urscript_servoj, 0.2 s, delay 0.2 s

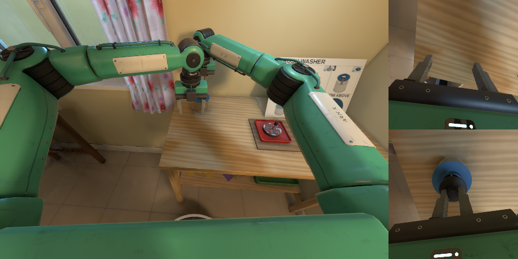R joints 94 9 -85 51 -90 97 -138, 757 -63 145, 0 0 -100, 1 -100 0, 20. L joints 103 18 -92 97 102 -90 79, 545 -4 160, 0 0 -100, 0 -100 0, 78. Torso joints 518. Camera 135 -2 506, 66 -2 -75, -3 -100 0
servoj([1.6478, 0.1628, -1.4828, 0.8963, -1.5794, 1.6962, -2.4125]) # right
rq_move(209) # right
servoj([1.8003, 0.3120, -1.6116, 1.6884, 1.7855, -1.5736, 1.3728]) # left
rq_move(73) # left
set_torso([0.518])

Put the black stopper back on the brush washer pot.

servoj([1.6430, 0.1517, -1.4844, 0.8892, -1.5820, 1.6883, -2.4086]) # right
rq_move(255) # right
servoj([1.7989, 0.3106, -1.6112, 1.6857, 1.7886, -1.5752, 1.3717]) # left
